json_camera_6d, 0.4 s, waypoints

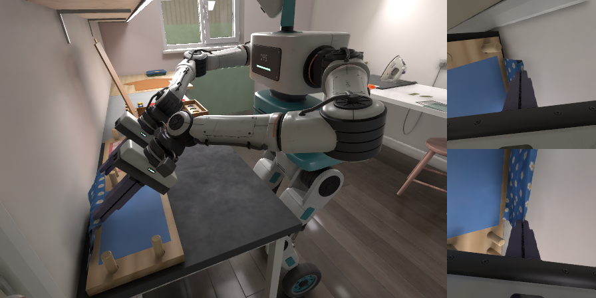R -334 57 635, -71 70 5, -60 -56 -57, 2. L -263 140 481, -71 70 5, -59 -56 -58, 2. Base. Camera 475, -3 -87 -49
{"right": {"position": [-0.334, 0.057, 0.635], "rotation": [0.376, 0.437, -0.817, -0.597, -0.560, -0.574], "gripper": 0.002}, "left": {"position": [-0.263, 0.140, 0.481], "rotation": [0.377, 0.439, -0.816, -0.594, -0.561, -0.576], "gripper": 0.002}, "base": [0.000, 0.000, 0.000]}

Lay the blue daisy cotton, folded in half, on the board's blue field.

{"right": {"position": [-0.270, 0.077, 0.676], "rotation": [0.377, 0.436, -0.817, -0.673, -0.477, -0.565], "gripper": 0.004}, "left": {"position": [-0.197, 0.159, 0.522], "rotation": [0.375, 0.439, -0.816, -0.673, -0.477, -0.566], "gripper": 0.000}, "base": [0.000, 0.000, 0.000]}
